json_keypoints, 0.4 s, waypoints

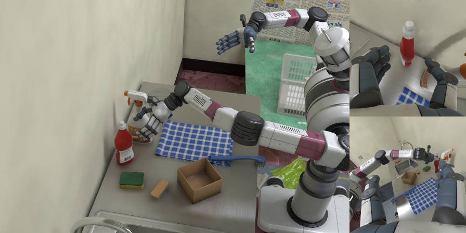R 481 -203 386, 34 94 -7, 91 -34 -24, 126, tips 0 -75 145, 23 74 147, 0 74 147, -23 74 147. L 818 136 186, 73 34 -59, 42 -91 0, 79, tips 0 49 145, 23 -48 147, 0 -48 147, -23 -48 147. Camera 479 1311 1317, 12 -74 -66, -98 -18 2
{"right": {"points": [441.0, -315.9, 394.6, 414.8, -178.2, 403.7, 547.5, -228.2, 368.6], "thumb": [0.0, -75.3, 145.1], "index": [23.0, 73.6, 146.7], "middle": [0.0, 73.6, 146.7], "ring": [-23.0, 73.6, 146.7]}, "left": {"points": [730.3, 95.4, 257.5, 838.8, 91.3, 186.4, 796.9, 181.1, 186.3], "thumb": [0.0, 48.9, 145.2], "index": [23.0, -47.9, 146.9], "middle": [0.0, -47.9, 146.9], "ring": [-23.0, -47.9, 146.9]}}

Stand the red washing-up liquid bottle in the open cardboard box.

{"right": {"points": [440.5, -315.8, 394.8, 414.2, -178.1, 404.0, 547.0, -227.9, 368.9]}, "left": {"points": [735.1, 99.7, 252.1, 844.1, 95.0, 181.6, 802.4, 185.2, 181.2], "thumb": [0.0, 49.5, 145.4], "index": [23.0, -48.3, 146.9], "middle": [0.0, -48.3, 146.9], "ring": [-23.0, -48.3, 146.9]}}
